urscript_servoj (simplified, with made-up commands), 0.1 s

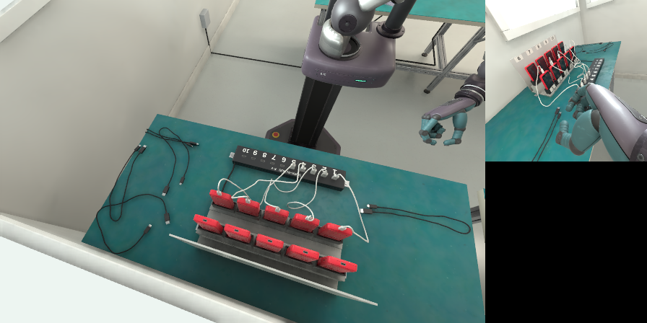R joints -80 41 -5 110 123 -71 35, 347 309 201, 77 15 -62, 19 -98 0, 9, tips 18 30 107, 18 64 108, 7 43 74, -10 41 66, -21 39 59. Torso joints 743. Base. Camera 792 -86 754, -42 -18 -89, -29 96 -6
servoj([-1.3938, 0.7129, -0.0828, 1.9267, 2.1392, -1.2335, 0.6057])
rq_move(231)
set_thumb([0.018, 0.030, 0.107])
set_index([0.018, 0.064, 0.108])
set_middle([0.007, 0.043, 0.074])
set_ring([-0.010, 0.041, 0.066])
set_little([-0.021, 0.039, 0.059])
set_torso([0.743])
set_base([0.000, 0.000, 0.0000])

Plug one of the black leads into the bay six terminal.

servoj([-1.4196, 0.6602, -0.1186, 2.0997, 1.8803, -1.0809, 0.6879])
rq_move(230)
set_middle([0.007, 0.043, 0.073])
set_ring([-0.010, 0.041, 0.065])
set_base([0.000, 0.000, 0.0001])
